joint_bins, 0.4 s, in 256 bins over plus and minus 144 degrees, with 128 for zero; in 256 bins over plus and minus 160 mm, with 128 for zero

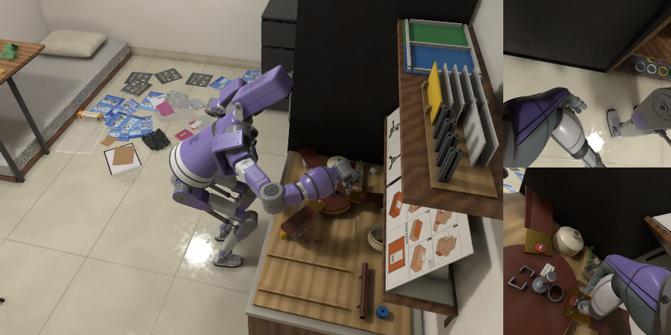R joints 141 68 -94 92 112 -63 -46, 578 -301 900, 19 -10 -98, 45 89 0, 5, tips 15 32 124, 15 61 125, 7 43 74, -10 40 66. L joints -8 41 3 95 65 -58 14, 122 313 438, -59 -53 -61, -65 -12 75, 96, tips 15 12 123, 21 -106 124, 4 -106 125, -13 -107 122. Torso joints 247. Base. Camera 158 -1440 2181, 0 71 -71, 100 -1 -1

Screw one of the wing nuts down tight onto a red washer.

124 125 131 121 135 122 110 12 128 128 128 128 128 128 128 128 128 128 128 128 128 128 128 128 128 128 128 255 128 128 128 128 128 128 128 128 128 128 128 128 128 128 128 128
